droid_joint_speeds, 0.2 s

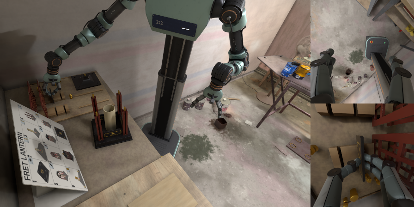R joints 2 44 57 43 -52 17, 417 -639 906, 23 -18 -96, 75 -59 29, 2, tips 0 -11 145, 12 9 146, -12 8 147. L joints -25 26 137 25 -108 110, 270 286 1055, 0 0 -100, 0 -100 0, 126, tips 0 75 145, 12 -74 147, -12 -74 147. Torso joints 945. Base. Camera 1010 213 1669, -72 -20 -67, -36 93 11

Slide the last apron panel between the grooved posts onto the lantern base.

[-0.26, 0.26, 0.49, 0.18, -0.20, 0.19, 1.00, 0.000, 0.000, 0.000, 0.000, 0.000, 0.000, 0.000, 0.000, 0.000, 0.00, 0.00, 0.00, 0.00, 0.00, 0.00, 0.00, 0.000, 0.000, 0.000, 0.000, 0.000, 0.000, 0.000, 0.000, 0.000, 0.000, 0.000, 0.000, 0.00]
